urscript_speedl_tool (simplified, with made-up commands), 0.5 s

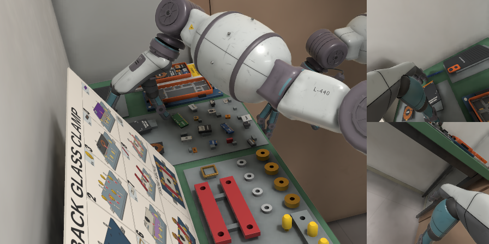R 227 730 1050, 9 100 2, -99 9 -4, 119, tips 21 -14 152, 30 130 154, 6 130 154. L -162 522 846, -3 100 -1, 93 3 36, 107, tips 22 6 153, 30 -121 154, 6 -122 155. Base. Camera 1407, -6 54 84, 99 11 0

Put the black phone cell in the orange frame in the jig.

right: speedl(in_tool([0.000, 0.000, 0.000, 0.00, 0.00, 0.00]), a=5)
right: rq_move(0)
right: set_thumb([0.000, 0.000, 0.000])
right: set_index([0.000, 0.000, 0.000])
right: set_middle([0.000, 0.000, 0.000])
left: speedl(in_tool([-0.001, -0.004, 0.012, 0.00, 0.00, 0.00]), a=5)
left: rq_move(33)
left: set_thumb([0.000, 0.006, 0.000])
left: set_index([0.000, 0.002, 0.000])
left: set_middle([0.000, 0.004, 0.000])
set_base([0.000, 0.000, 0.000])
